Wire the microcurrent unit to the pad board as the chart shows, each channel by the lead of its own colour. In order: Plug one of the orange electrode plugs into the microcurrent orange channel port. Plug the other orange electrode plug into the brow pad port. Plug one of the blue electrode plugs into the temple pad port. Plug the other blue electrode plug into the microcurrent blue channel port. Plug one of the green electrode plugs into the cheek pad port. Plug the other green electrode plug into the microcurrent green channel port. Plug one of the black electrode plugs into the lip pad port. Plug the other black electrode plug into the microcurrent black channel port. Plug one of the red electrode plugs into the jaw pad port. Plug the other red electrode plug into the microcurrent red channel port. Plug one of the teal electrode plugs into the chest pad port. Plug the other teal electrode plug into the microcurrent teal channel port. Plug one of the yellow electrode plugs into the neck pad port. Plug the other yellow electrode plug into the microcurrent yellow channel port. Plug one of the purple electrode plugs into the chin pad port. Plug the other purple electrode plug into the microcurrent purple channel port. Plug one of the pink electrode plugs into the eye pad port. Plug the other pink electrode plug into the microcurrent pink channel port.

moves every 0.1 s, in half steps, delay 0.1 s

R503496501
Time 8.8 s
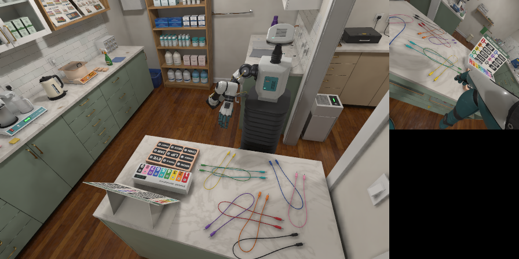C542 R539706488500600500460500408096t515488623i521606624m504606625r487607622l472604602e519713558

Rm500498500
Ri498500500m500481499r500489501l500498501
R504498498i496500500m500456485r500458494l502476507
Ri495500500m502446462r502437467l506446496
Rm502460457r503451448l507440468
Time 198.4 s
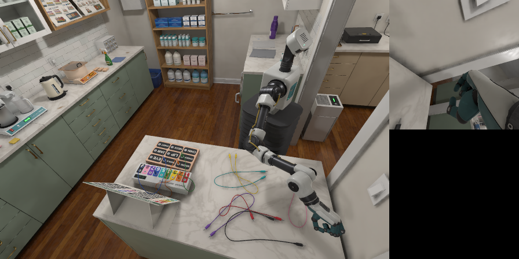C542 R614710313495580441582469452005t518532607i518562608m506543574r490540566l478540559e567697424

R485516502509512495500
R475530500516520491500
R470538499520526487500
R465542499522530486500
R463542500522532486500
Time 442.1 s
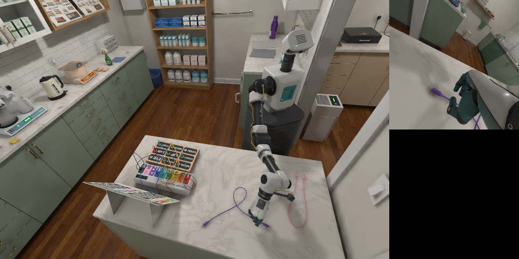C542 R560744343500600500444500417005t518532606i518562608m507543574r490540566l479539560e581709443

hold
R519510494500498500500
R533524486498496501500
R532536487
R513534495
R503522501
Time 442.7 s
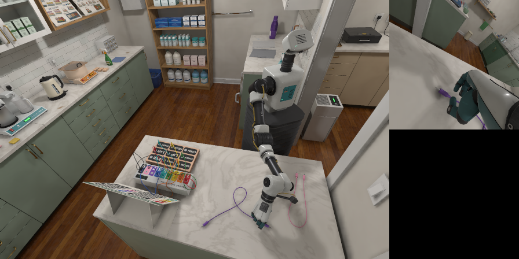C542 R564750340500600500445500416005t518532606i518562608m507543574r490540566l479539560e585707442

hold
R500498504
hold
hold
R502498504
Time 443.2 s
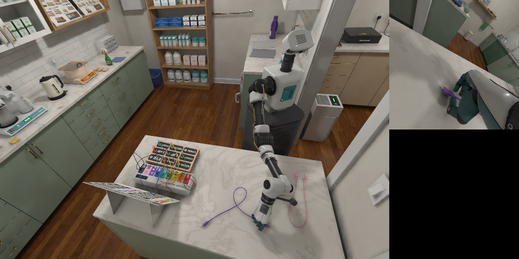C542 R564752340500600499445499416005t518532606i518562608m507543574r490540566l479539560e585708442

R500502504
R500508504
R500510504
R502508504
R502508504
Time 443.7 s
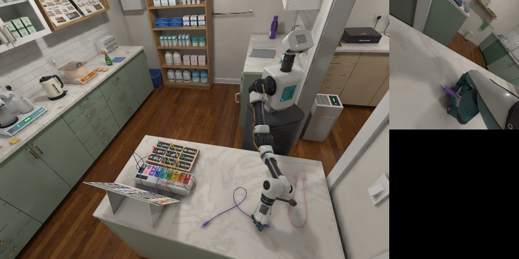C542 R564754341500600499445499416005t518532606i518562608m507543574r490540566l479539560e585708442

R502508504
R502496504
R502494504
hold
hold
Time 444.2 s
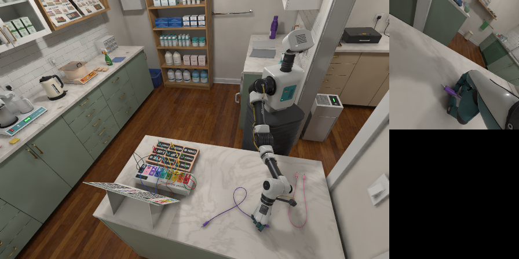C542 R564754340500600499445499416005t518532606i518561608m507543574r490540566l479539560e585708442

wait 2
Rt500505500i501495500
hold
Ri501495500
Ri500495500
Rt500497500i500499500
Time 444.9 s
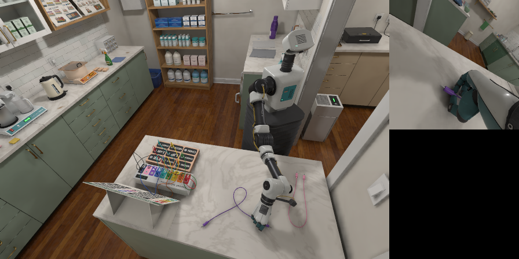C542 R564754341500600499445499416000t518536607i519556608m506543574r490540566l479539560e585708442

R502498504t500501498i500497498m500500498r500500499l500501499
Rt501507495i502494495m500500497r500500497l501500497
Rt501510495i502491494m500500497l501500497
R501498502t501508496m500500497r500500497l501501497
Rt501509496i501491496m500500497r500500497l501501497
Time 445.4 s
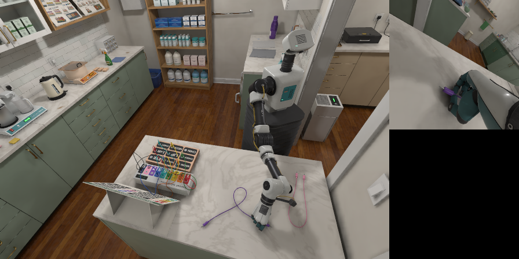C542 R564755341500600500445499416000t518537605i520553606m507543571r490540563l479539556e585708442

R501498502m500500497r500500497
Ri501491495m500500497r500500497l500500498
R502500504t501510495i500490495m500500497r500501497l500500498
Rt502511495m500500497l500500498
Rm500500497r500501498l500501498
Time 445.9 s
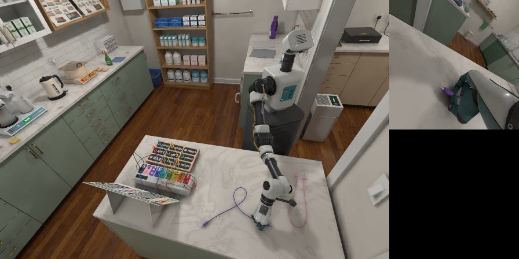C542 R564755340500600499445499416000t517538605i521553607m507543566r490540559l479540553e585708442

Ri500489494
Rm500501498r500501498
hold
Rt502511494m500501499r499501499l500501499
R501496502500500500500
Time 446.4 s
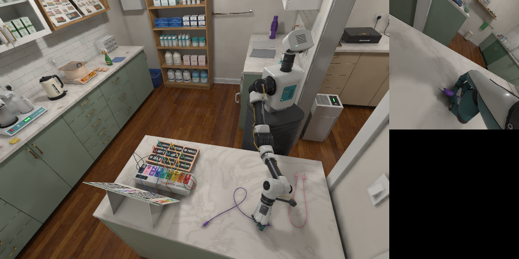C542 R564754340500600499445499416000t517538605i520552607m507544563r490542556l479541551e585708442

R502484504
R500464504
R491434509502496504500
R477408517505488509500
R467392523506480515500
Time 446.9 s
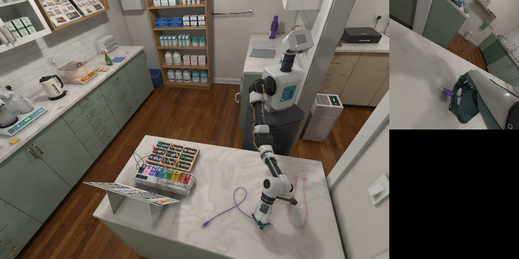C542 R562745342498600500448499415000t517538605i520553608m507545563r490542556l478542551e583708442

R462388526506474519500
R463382520502470524500
R472380515498468526500
R482378508493470524500
R488376502490474524500
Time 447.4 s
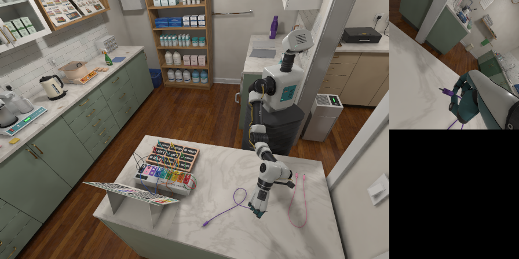C542 R554721345481598499468493406000t517538605i520553608m507545563r490542556l478542551e577706441

R491376496488476523500
R495376491486480524500
R499378489481482524500
R500378488480484522500
R503378489478486522500
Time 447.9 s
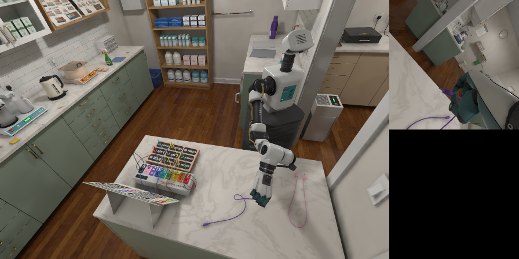C542 R551689342462591480489475404000t517538605i520553608m507545563r490542556l478542551e577699437

R503376489477490520500
R506378490477492520500
R506378490477492520500
R505394493477494517500
R504420495482496512500
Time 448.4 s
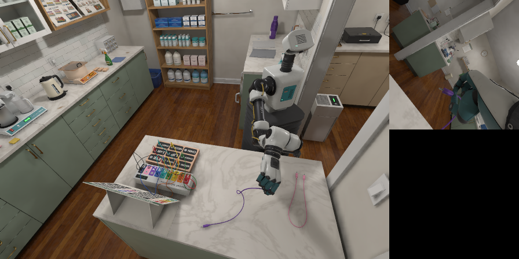C542 R552663339452580463501458409000t517538605i520553608m507545563r490542556l478542551e580690432

R503452501
R503478501495500503500
hold
hold
hold
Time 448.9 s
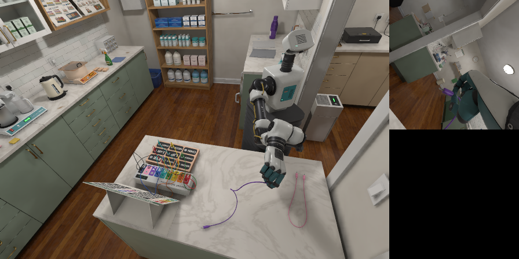C542 R552655338449575457503452412000t517538605i520553608m507545563r490542556l478542551e581688431

hold
hold
B499499501
B496495502
B491490505
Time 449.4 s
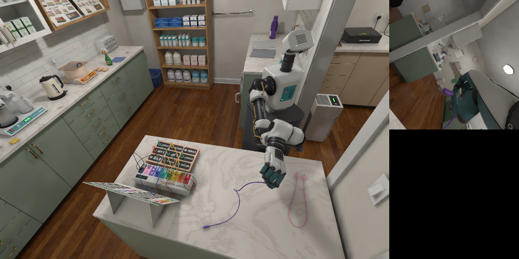C542 R552655337449575457504452412000t517538605i520553608m507545563r490542556l478542551e581688432

B485484508
B481479511
B477474513
B474471515
B470467517
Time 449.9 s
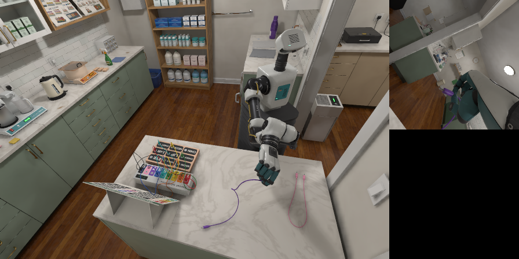C542 R546655341451575456506452412000t517538605i520553608m507545563r490542556l478542551e570688437

B469465518
B467464518
B467463519
B467464519
B468464518
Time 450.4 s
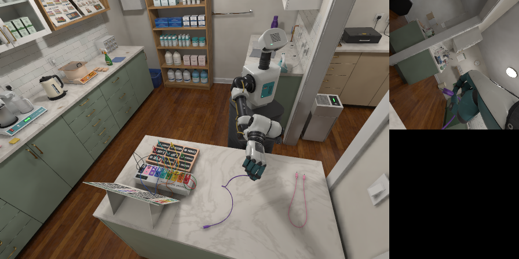C542 R536655347454575452512452413000t517538605i520553608m507545563r490542556l478542551e555688444

R504496503 B470467517
B473469516
B476473514
B479477511
B484483509
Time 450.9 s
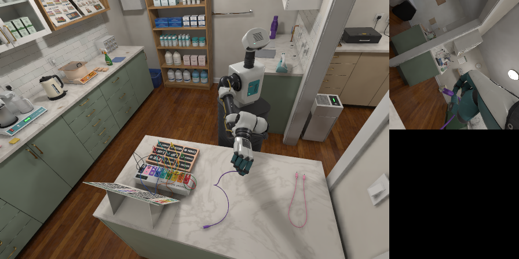C542 R527655352457575450517452414000t517538605i520553608m507545563r490542556l478542551e541688449

B489488506
B494494503
B497497502
B495496503
B489491505
